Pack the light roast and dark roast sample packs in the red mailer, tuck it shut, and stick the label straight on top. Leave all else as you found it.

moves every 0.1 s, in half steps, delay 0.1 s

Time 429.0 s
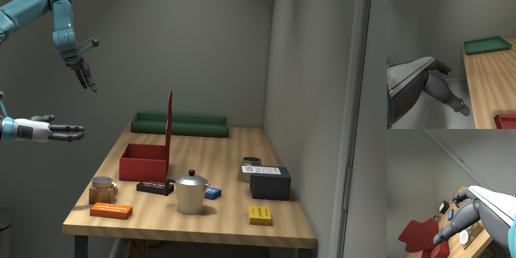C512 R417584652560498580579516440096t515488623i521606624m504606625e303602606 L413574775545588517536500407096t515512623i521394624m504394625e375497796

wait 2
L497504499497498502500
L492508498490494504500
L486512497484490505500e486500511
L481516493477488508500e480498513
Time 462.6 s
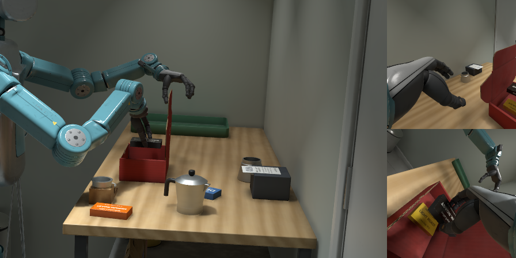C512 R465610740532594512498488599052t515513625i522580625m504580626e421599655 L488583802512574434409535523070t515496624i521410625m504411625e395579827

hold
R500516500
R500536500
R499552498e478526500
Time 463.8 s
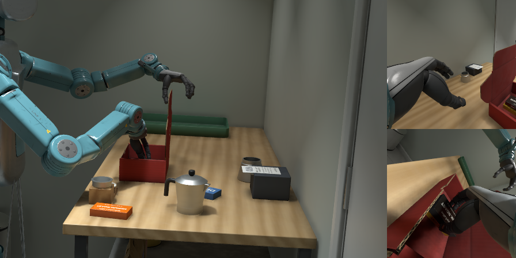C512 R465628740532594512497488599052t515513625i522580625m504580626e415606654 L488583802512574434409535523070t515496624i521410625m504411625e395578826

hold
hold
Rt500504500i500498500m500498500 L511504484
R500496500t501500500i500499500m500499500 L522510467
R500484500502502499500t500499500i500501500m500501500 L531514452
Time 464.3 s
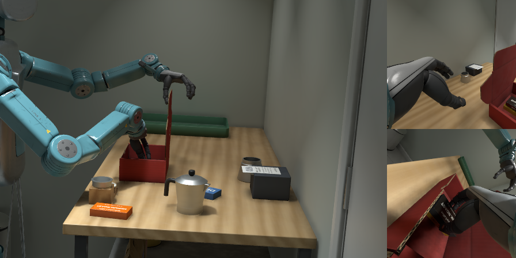C512 R465628740532594512497488599053t515512625i522580625m504580626e415606654 L490584798512574434409535523070t515496624i521410625m504411625e397578824

R500470500503504498500 L535514447
R501462497510510496500t500499500i500502500m500502500 L529510453
R500460496517516496500t500499500i500502500m500502500 L521508465
R498452494523520495500t500498500i500502500m500502500 L511504481
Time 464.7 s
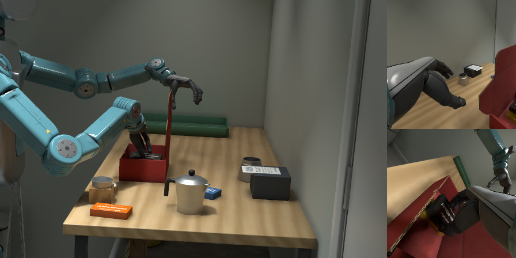C512 R465621739535592516504481598056t516511625i522582625m504582626e414606652 L496586789512574434409535523070t515496624i521410625m504411625e401577818

R499444491525524494500t500499500m500502500
R501438490525524494500
R501436490526524493500
R500434488526524493500t500501500
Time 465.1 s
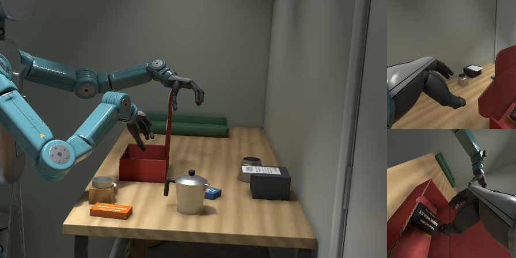C512 R466608738543586526519463591059t515510625i522583625m504583626e410610650 L497586788512574434409535523070t515496624i521410625m504411625e401577817

R501434487526526493500
R504434488526526493500
R504436488525524494500
R502438489523524492500
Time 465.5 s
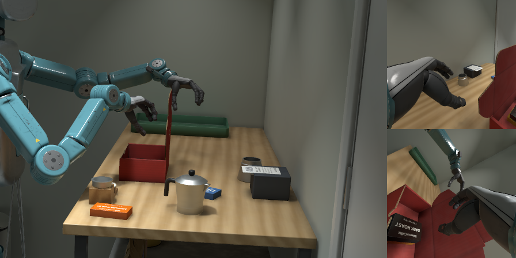C512 R467593735552579533532446578058t515510625i522583625m504583626e407613652 L497586788512574434409535523070t515496624i521410625m504411625e401577817

R505442490525526491500
R506444491526526493500
R506446491526524493500
R507450493526524493500e488514536
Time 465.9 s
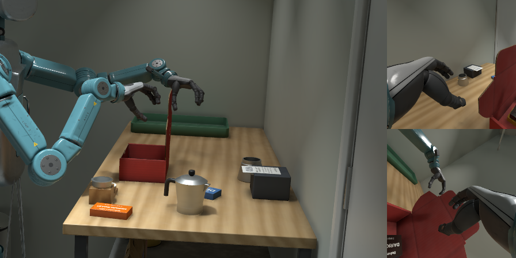C512 R468581733563569536542431559058t515510625i522583625m504583626e403617659 L497586788512574434409535523070t515496624i521410625m504411625e401577817

R509456492526526493500e492510529
R510464494525526494500e492508524
R510468496523524492500e489506524
R509476499523524492500e486508523 L500500500
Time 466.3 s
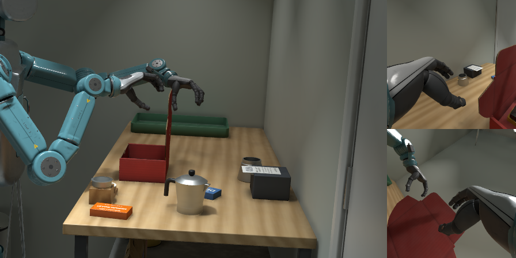C512 R470572732572559536547420537058t515510625i522583625m504583626e402618664 L497586788512575434409535523070t515496624i521410625m504411625e401577817

R510486501523524492500e483510522
R511494502522520493500e486510519
R512500504517516494500e490506514
R510504505512512497500e494504509
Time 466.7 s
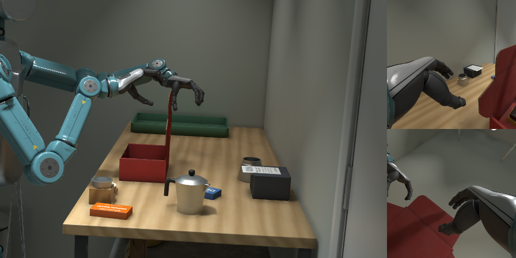C512 R473570732580550533547413517058t515510625i522583625m504583626e399620668 L497587788512574434409535523070t515496624i521410625m504411625e401577817

R508504505508508497500e497502507
R507504503504506500500e502498499
hold
Re505496492
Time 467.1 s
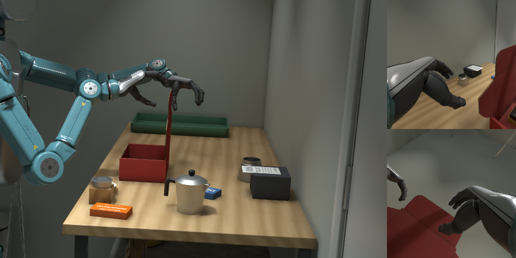C512 R474570733582548531547412511058t515510625i522583625m504583626e399620669 L497586788513574434409535523070t515496624i521410625m504411625e401577817

R500502500500500500500
hold
hold
hold
R512508504e512494490
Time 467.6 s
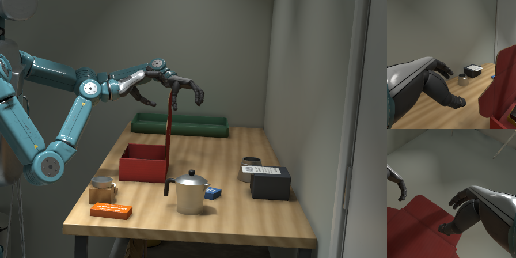C512 R474571733582548531547412511058t515510625i522583625m504583626e399620668 L497587788512574434409535523070t515496624i521410625m504411625e401577817

R525516510e523488480
R537524514e526484478
R539526516e526482481
R533528515e521484482
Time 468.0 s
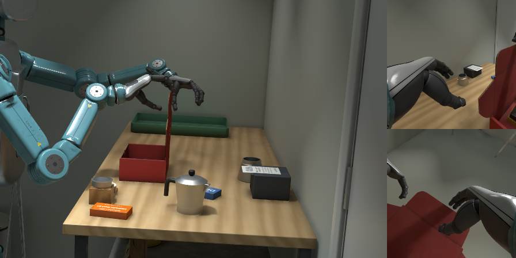C512 R481575736582548531547413511058t515510625i522583625m504583626e404617664 L497587788512574434409535523070t515496624i521410625m504411625e401577817

R525528510e515488483
R513526506e506496487
R504522502501500497500
R497516499501500490500
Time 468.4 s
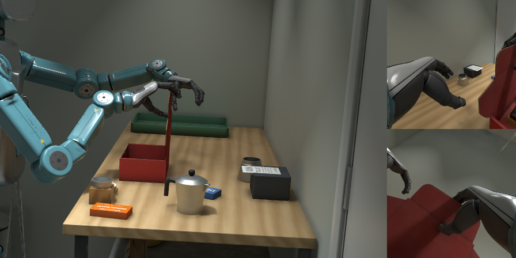C512 R485580737582547531546412511058t516510625i522583625m504583626e405616662 L497587788512574434409535523070t515496624i521410625m504411625e401577817

R494510499501500483500i499500500
R493512500500500474500
R490514499498500468500t499500500i499497500
R488516500499500465500e465520497
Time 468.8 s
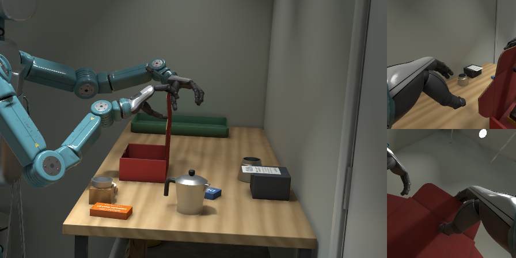C512 R483581737589532531530405511060t516510625i521587625m504584626e399620662 L497586788513574434409535523070t515496624i521410625m504411625e401577817

R488518500499500465500i500494500e478512488
R486522500498500468500t499500499e484508486
R479528501498500475500i500492500
R475534502498500489500t498499500
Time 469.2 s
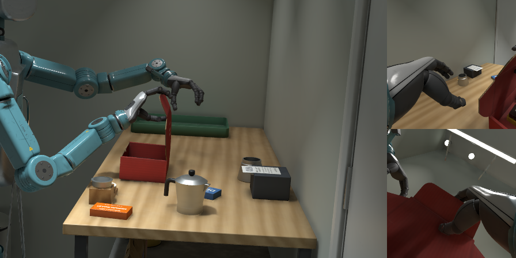C512 R479583737594512531509401511060t516511624i521589625m504584626e395622659 L497586788513574434409535523070t515496624i521410625m504411625e401577817

R472540501499500503500i500489501
R471540499499500513500t500499500i500487501 L503502501
R471538499499500520500i500489501
R476538499500500519500t501500500i500491500
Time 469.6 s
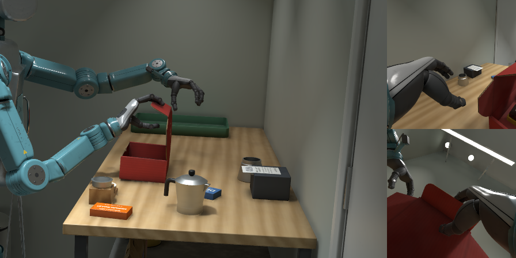C512 R473590737593519531516402511058t515510624i521582625m504584626e388625658 L497587788512574434409535523070t515496624i521410625m504411625e401577817

R484540501501500516500i500494500
R494544502500500514500
R501538502499500513500m500498499
R506510501497500502500i500489500m500496499
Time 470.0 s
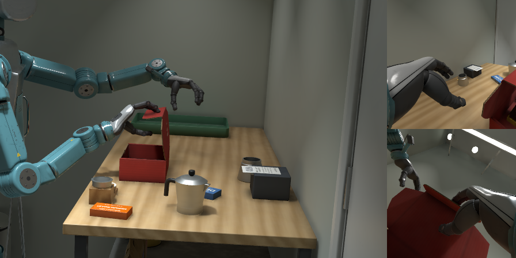C512 R470596737591527532524404511062t515510624i521585626m504589626e384626658 L497586788513574434409535523070t515496624i521410625m504411625e401577817

R507482500498500494500m500493499
R512462497500500493500m500493499
R517456489502498499500i500493499m500497500
R515460471504494514500i500496499m500500501
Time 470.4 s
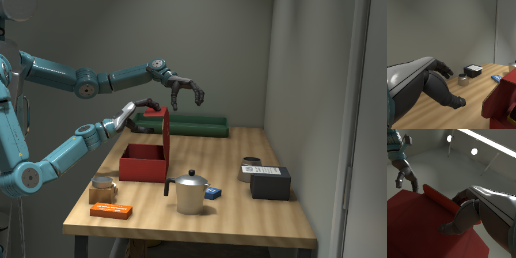C512 R472590736592524532521403511054t515510624i521577626m504582625e387625658 L497587788512574434409535523070t515496624i521410625m504411625e401577817

R509468454506488527500i500499499m500502501
R507474444505486535500i500502500
R512478440507486536500i500506500
R518486439507486536500i500507501
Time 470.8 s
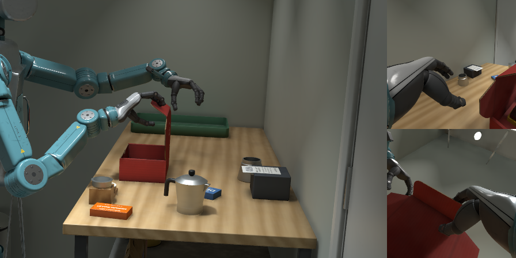C512 R474585726581541542541409510055t515510624i521578625m504583625e394619645 L497586788513574434409535523070t515496624i521410625m504411625e401577817

R523490436507488536500
R525494434507488536500i500503500
R528496437507486536500t500498500i500503500m500502500
R533498441507486536500t500494500i500506500m500506500
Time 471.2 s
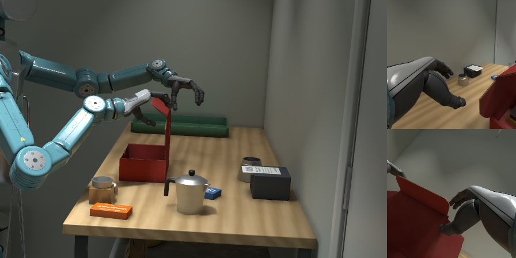C512 R478584712564558551562422511059t515510624i521583626m504584625e401606627 L497587788513574434409535523070t515496624i521410625m504411625e401577817

R535500444505486537500
R538504447505488537500
R541506450508488538500
R545508455507488536500
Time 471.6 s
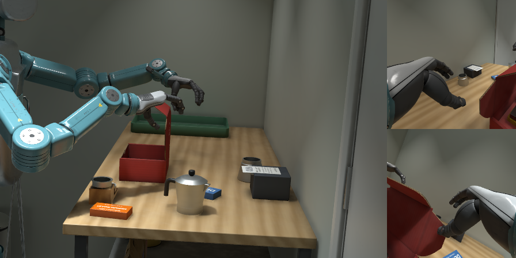C512 R486585701541570558579441515069t515505624i521589626m504589625e404589615 L497587788513574434409535523070t515496624i521410625m504411625e401577817

R546508461505488535500
R542506469506490532500e522448493
R534504476507490526500e520464501
R526504481505492518500
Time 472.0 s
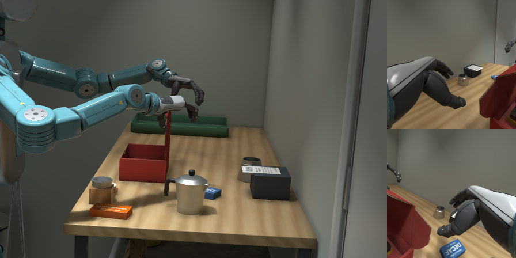C512 R494586694521574564589459519069t515505624i521589626m504589625e409578613 L497587788513574434409535523070t515496624i521410625m504411625e401577817

R517504489503496512500
R510504496501498509500
R504502500
hold
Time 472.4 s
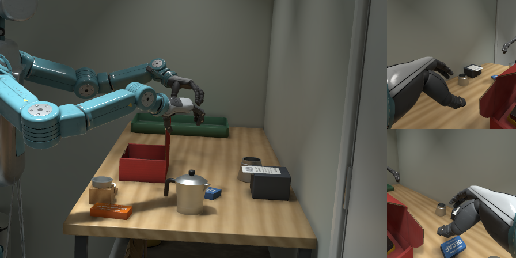C512 R496587693514575565591465521069t515505624i521589626m504589625e411577614 L497587788512574434409535523070t515496624i521410625m504411625e401577817

hold
R493510514501500497500 L494510487
R487520527 L487522473501498497500
R487524535501500497500 L486526466
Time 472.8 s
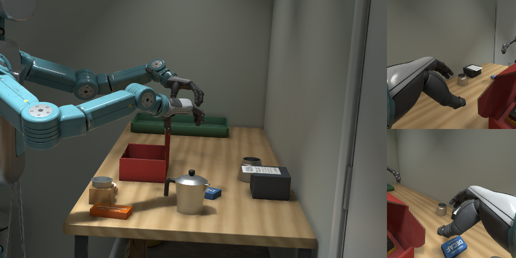C512 R495589695515574565591464521069t515505624i521589626m504589625e411578615 L496589785513575435409536523070t515496624i521410625m504411625e400581817

R490520533 L488520467498500497500
R494514528499500498500 L493514474
R493508523 L493508478499502498500
R485504514500496500500 L486502485500506500500
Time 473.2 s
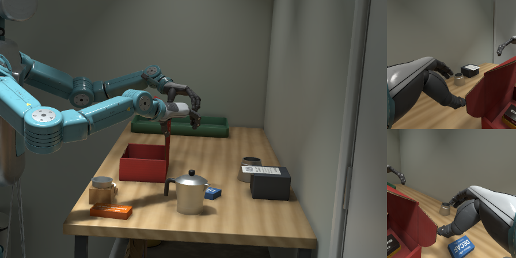C512 R493592701516575565590463521071t512503624i521589626m504589625e412581617 L494592780515574434410538522071t513497624i521410625m504411625e397586817

R474504512500490500500 L475502487500510500500t502499500
R465502513500488500500t505502501 L465502487500512500500t504498501
R461502518502486499500t506503501 L461502484500514500500t506497501
R461502525503486501500t507503501 L462502477498514501500
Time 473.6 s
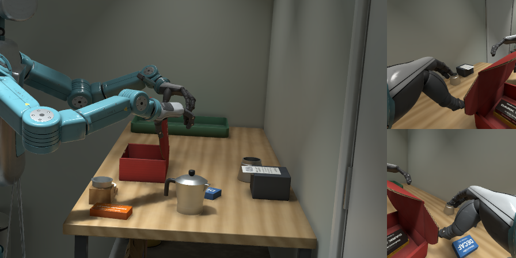C512 R487592703511575565588462528073t510501624i521589626m504589625e410580615 L487592778509575434412538530073t511499624i521410625m504411625e395588819

R464502530501488502500t508505501 L463502469498512501500t508495501e485514510
R469502537501490502500t509506501 L469502463498510501500t509494501
R475500539502492499500t508506501 L475500461498508501500t508493501
R479500542t506505500 L480500458t506494500
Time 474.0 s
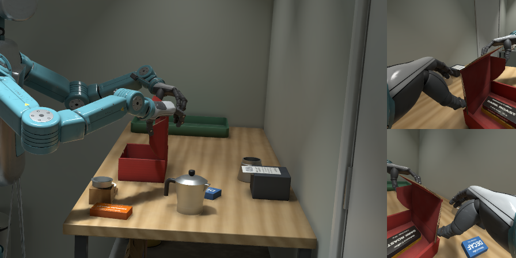C512 R480592710505575566586463535070t516504625i521589626m504589625e410581616 L480592771503575434415537537071t516497625i521410625m504411625e393591820

R485500543500498500500 L485500455499502498500t504495500
R491500541 L491500456
R496498538502498499500t501502500e517506523 L495500463t501498500
R493500526501494494500 L492500477501506494500
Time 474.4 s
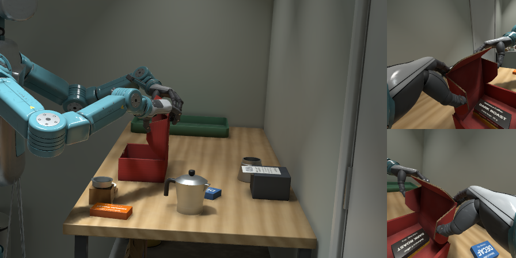C512 R478592719504575567585462537068t518506624i521589626m504589625e414584621 L478592763503574433416538538068t518493625i521410625m504411625e392594818

R486504511499488487500t500501500 L485504488500514486500t500499500
R474506504498486478500t500501500 L475506495500514478500
R467510504499488472500t499500500 L469510496501512471500t499500500
R464514504500494467500 L463514498500508467500t499501500
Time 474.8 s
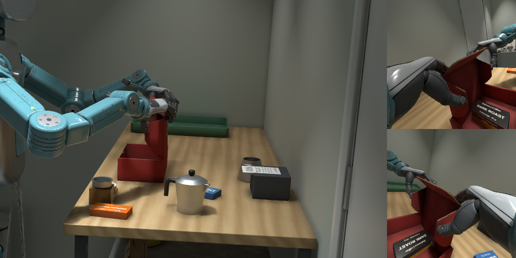C512 R474593720510574566575451544068t517506624i521589626m504589625e411585619 L474593761508574434426549546068t517493624i521410625m504411625e389598818

R463518502501498464500t499499500 L464518499499502465500
R465520501499498465500t499499500 L464520499499500465500t499501500
R465522501499500465500t498499500 L465522501501500464500t499501500
R467524500501500464500 L467524500501500464500t499501500i500501500
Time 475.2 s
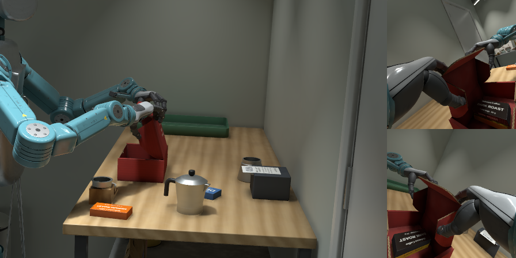C512 R467597721528570566559434545070t516505624i521590626m504589625e403592616 L467597761527570433442567546070t516495624i521410625m504411625e378608819

R468528502500500462500i500500499 L468528499499500465500
R471530502500500462500 L470530498498500463500t500501500i500502500
R474530500499500465500 L474530500499502465500
R479526497494494473500i500499500 L479526501505506471500
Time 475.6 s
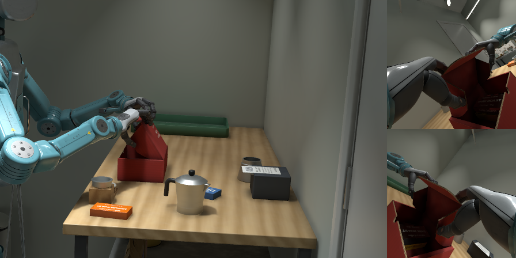C512 R461602721545560566539420546071t515504624i521590625m504589625e392603617 L461602761544560433461580546071t515496624i521410625m504411625e367617816

R483522496489488479500 L483522504512512478500
R488514496481480489500i499498501 L489516509519520488500
R490510492477476498500 L493512512522524498500i501502500
R497508488477476501500i500497501 L496506512524524501500t500498500i501503500
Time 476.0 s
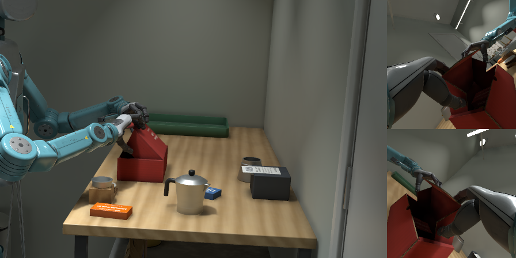C512 R458606720543563564525423559071t514504624i520591625m504589625e397592611 L458606763542563435476577559072t515497624i521409625m504411625e368615817

R497508488478478502500t501501500 L496506509524522501500
R492514488479482501500 L491514508520518501500t500499500
R486526490484486501500 L485526507514514500500
R481534496489490502500 L482532505510510501500
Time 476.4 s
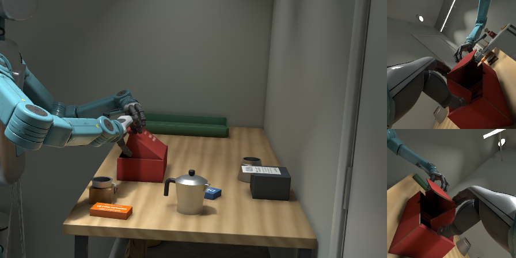C512 R456609717535572560516432572070t515505624i521589626m504589625e405575608 L456609764533572439485568572070t515496624i522410625m504411625e373611820

R481534500 L483532504i500504500
R491518501 L491516501
R504488500 L507486500
R522464500 L524460501i499502501
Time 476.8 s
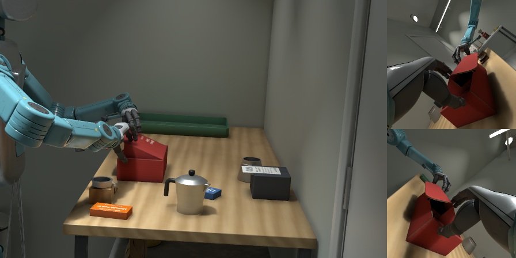C512 R454612717533574559515434574069t515505624i521589626m504589625e405574608 L455612765532574440486566574069t515496624i522412625m504411625e372611821

R534448502 L539446501
R548450500497500502500i500500499 L542442499500496500500i500499500
R560460497491500508500 L536442501499486503500i500498500
R568486495486502516500t500505500i500497500m500495500 L522444500498476508500
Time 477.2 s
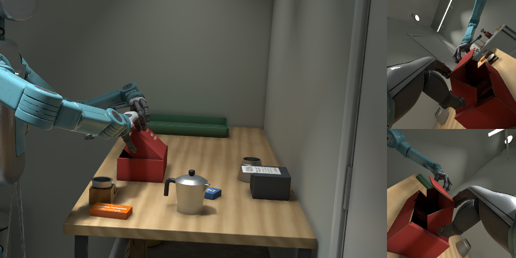C512 R464603717531576557517436575069t515505624i521588625m504589625e413560611 L463600765533574441482566573069t515496624i521412626m504411625e380605820

R569520494482504524500i500495500 L503444501496470512500
R569548494478504526500t500505500m500495500e554442570 L487446494495466510500
R568558495478504526500t500503500m500499500 L481450486495464510500e476496529
R560558497480504525500t500507500i500495500m500498500 L480458477496464512500
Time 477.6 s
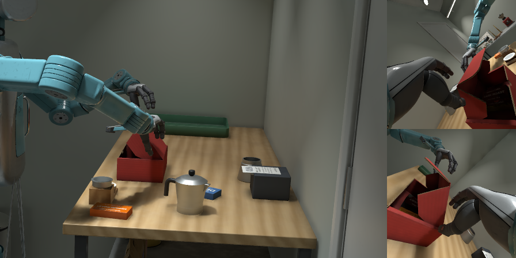C512 R478611715517587545529451583059t515510624i521583625m504584626e424547625 L462589764540576449460565565070t515496624i521411626m504411625e377604825

R551550498482504521500t500501500i501500500m500499500 L479464471494466513500
R539544499484504515500i500501500e527500557 L480476461493466512500
R531534499489502512500e518514539 L483484454495466510500
R519522500493502507500e512516523 L484490449495464510500
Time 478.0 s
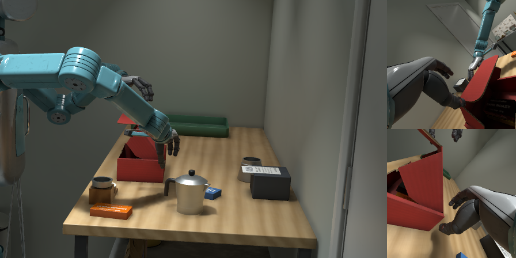C512 R486620714506593535536465587057t515511624i521583625m504583626e430546638 L458584757546578457440563550070t514496624i521411626m504411625e377606824

R509510499t500499500e504504510 L484494446494464513500
L487498442494464513500i500503500m500505500
L488500441496464512500e529516422
L487502439496464512500i500503500m500505500e532504432
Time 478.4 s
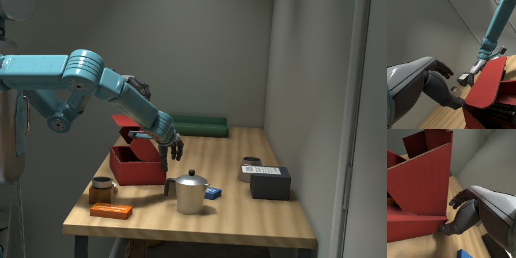C512 R488621714506594534537466587059t513509624i521583625m504583626e431547640 L454583745548581466424558530070t514498624i521413626m504414625e382610809

L487502439495466510500t502498501i500503500e538492437
R498502504501500502500 L491506442495468510500t503494501i500501500m500501500e537486443
Rt507503501 L495508448496470509500t503489501i500502500m500501500e535482451
Rt509504501 L497508459497476507500t504485501i500502500m500501500e530480462
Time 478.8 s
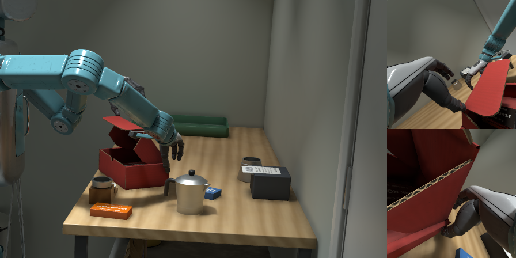C512 R488621713506594534537467587061t507507623i521583625m504583626e431547640 L451582734548584475415552510073t510503623i521415626m504416625e390607797

Rt511505501 L501508471498482504500e522486474
Rt512506501 L505508482498488501500i500502500e511492484
Rt514507501 L510510489e502498492
Rt515508501 L510512494499496498500e497502499
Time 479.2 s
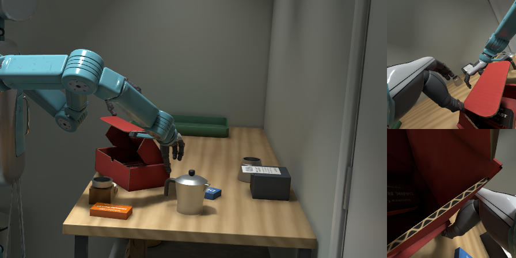C512 R488621713507594533536467587061t506507623i521583625m504583626e431547640 L450582730548585478413549502069t508501623i521417626m504417625e394604793

Rt516508501 Le495506503
R491502508t517509501
Rt519509501
Rt520509500
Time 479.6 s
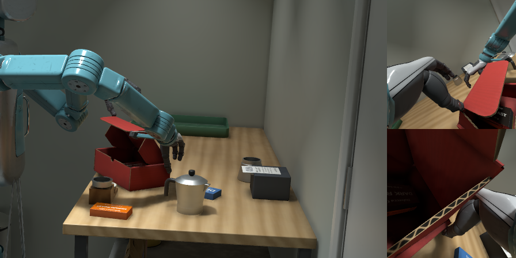C512 R489621713507594533536467587059t507509624i521583625m504583626e431547640 L450582730547586479413548501068t508501623i521418626m504417625e394604792

Rt521509500
Rt522509500
Rt523508500
Rt524508499
Rt525509499
Rt525509499
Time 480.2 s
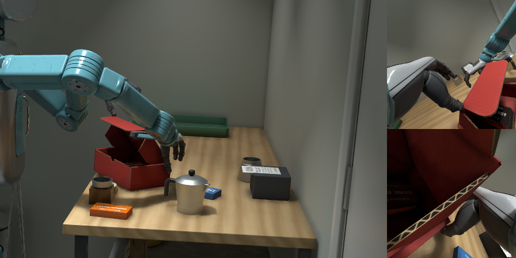C512 R489621712507594533536467587058t510510624i521583625m504583626e431547640 L450582730547586479412548501068t508501623i521418626m504417625e394604792

Rt526509499
Rt526509498
Rt526509498
Rt526510498
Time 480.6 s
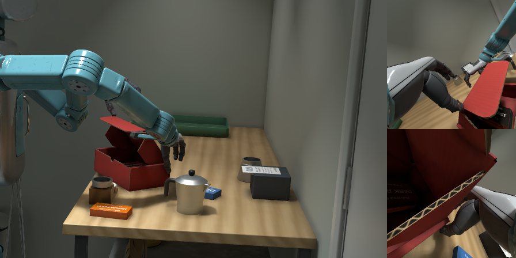C512 R489621712507594533536467587059t513510624i521583625m504583626e431547640 L450582730547586479412548501069t507501623i521418626m504417625e394604792

hold
Rt526510498
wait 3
Rt526511498
hold
hold
Rt525511497
Rt524511497
hold
Rt523510498
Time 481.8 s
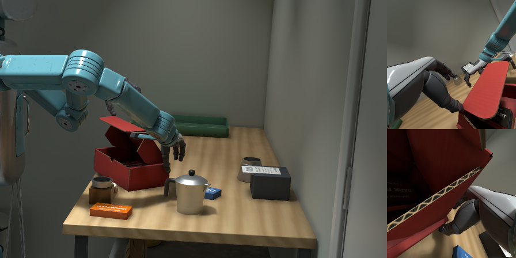C512 R489621712507594533535467587058t515510624i521583625m504583626e431547640 L449582730547586479412548502069t506501623i521418626m504417625e394604792

hold
hold
Rt522510498
hold
hold
Rt521510498
hold
hold
hold
Rt521510499
Rt520510499
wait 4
Rt520510498
hold
hold
hold
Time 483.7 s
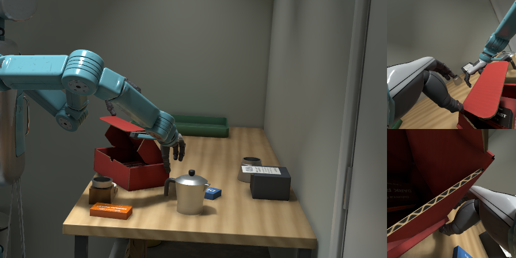C512 R489621712507594533536467587058t514511624i521583625m504583626e431547640 L449582730547586479412548502069t506501623i521418626m504417625e394604792

Rt520510499
hold
hold
hold
hold
Rt520509499
hold
hold
Rt519509499
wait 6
Rt520509498
hold
hold
hold
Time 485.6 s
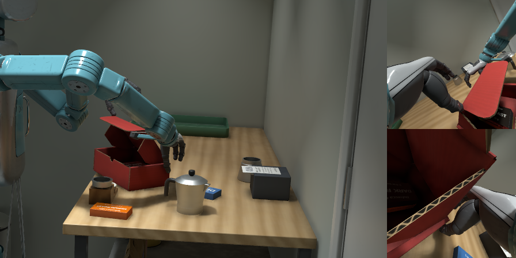C512 R489621712507594533536467587058t513511624i521583625m504583626e431547640 L449582730547586479412548501069t506501623i521418626m504417625e394604792

hold
hold
hold
Rt520508499
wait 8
Rt520509500
hold
hold
R489502512 L507512500
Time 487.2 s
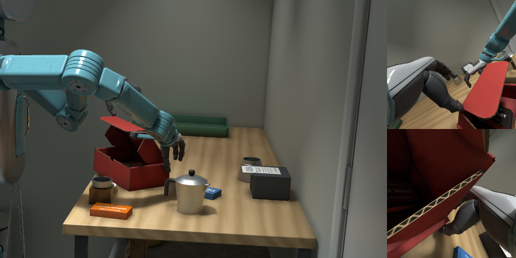C512 R489621712507594533536467587058t513510625i521583625m504583626e431547640 L449582730547586479412548501069t506501623i521418626m504417625e394604792

R492502510 L500514504
R494502506t520509499 L494516509
R497502502t519508498e500508496 L491516513
R498500501t516506498e499514491 L490516514
